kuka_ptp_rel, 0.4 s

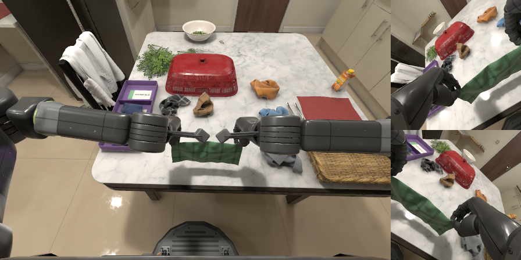R joints 76 50 -89 138 39 -87 87, 370 -139 178, 0 0 -100, 100 4 0, 0, tips 15 46 121, 22 56 125, 5 55 124, -13 51 122, -28 53 110. L joints 82 34 -94 132 41 -91 94, 373 65 178, -1 0 -100, -100 8 1, 0, tips 16 -47 121, 22 -58 125, 4 -54 123, -13 -53 122, -28 -55 109. Torso joints 318. Base. Head 0 52. Camera 78 0 640, 60 0 -80, 0 -100 0

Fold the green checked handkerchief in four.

; hold
